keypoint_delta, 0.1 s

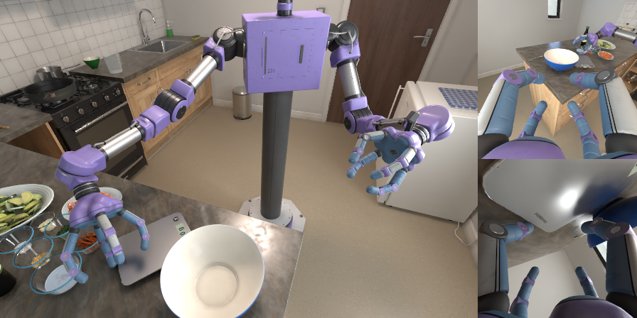R -342 587 349, 44 62 -65, 53 -77 -37, 130, tips 0 -75 179, 75 0 179, 0 75 179, -75 0 179. L 320 450 503, -84 28 -46, -50 -73 46, 74, tips 0 47 179, 46 0 179, 0 -46 179, -46 0 179. Camera 1579, -2 61 79, 100 4 0

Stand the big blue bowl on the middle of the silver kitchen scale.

R511500507500500499500500500t500500500i500500500m500500500r500500500 L500500500498497502502503498t500500500i500500500m500500500r500500500
